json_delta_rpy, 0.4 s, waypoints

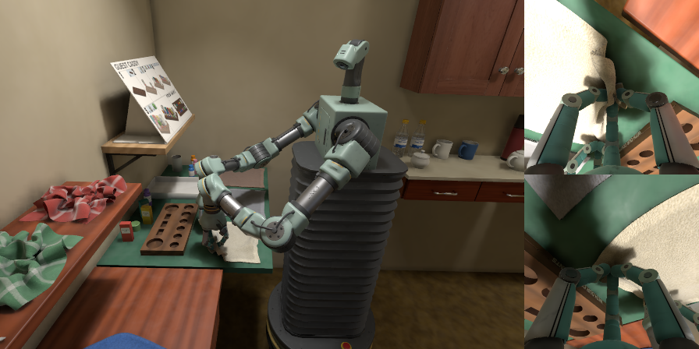R 538 82 825, 0 7 -100, -50 86 6, 0, tips 0 -11 145, 6 4 143, -4 4 142. L 498 208 823, 0 0 -100, 49 87 0, 7, tips 0 14 144, 10 -5 143, -9 -4 142. Base. Camera 350 1054 1511, -2 -90 -43, -100 0 4

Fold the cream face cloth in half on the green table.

{"right": {"position": {"x": 12.0, "y": -0.8, "z": 1.0}, "rotation": {"roll": -0.1, "pitch": 0.1, "yaw": 0.0}, "grip": 0.07, "thumb": {"thumb_x": 0.0, "thumb_y": 18.6, "thumb_z": -11.2}, "index": {"index_x": -21.0, "index_y": -12.0, "index_z": -16.1}, "middle": {"middle_x": 17.4, "middle_y": -11.8, "middle_z": -14.3}}, "left": {"position": {"x": 11.9, "y": 0.3, "z": 1.7}, "rotation": {"roll": 0.0, "pitch": 0.0, "yaw": -0.5}, "grip": 0.03, "thumb": {"thumb_x": 0.0, "thumb_y": -17.7, "thumb_z": -10.2}, "index": {"index_x": -20.6, "index_y": 11.5, "index_z": -14.7}, "middle": {"middle_x": 20.3, "middle_y": 11.0, "middle_z": -14.4}}, "base": {"forward": 0.0, "left": 0.1, "turn_left": 0.0}}
